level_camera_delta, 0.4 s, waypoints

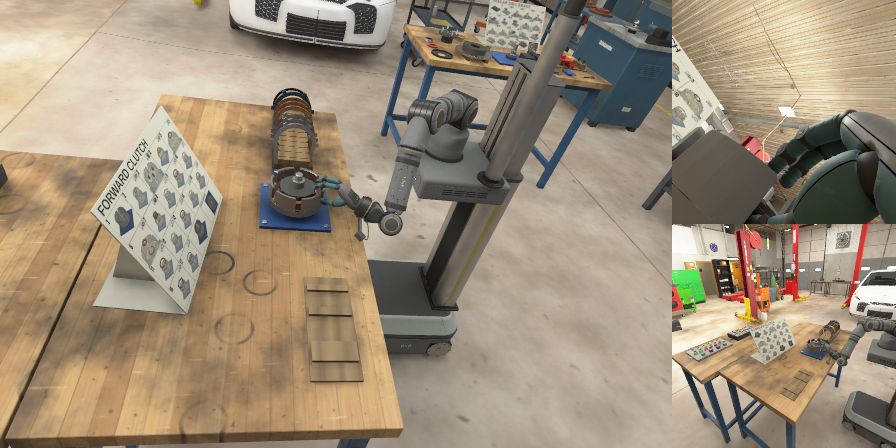R 75 713 988, -88 36 31, -35 -93 8, 31, tips 12 16 104, 20 60 105, 5 60 105. Base. Camera 1660, 11 63 77, 99 -17 0

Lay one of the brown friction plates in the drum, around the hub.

R519497492500500499506t498494501i500500500m500499500 B500500500
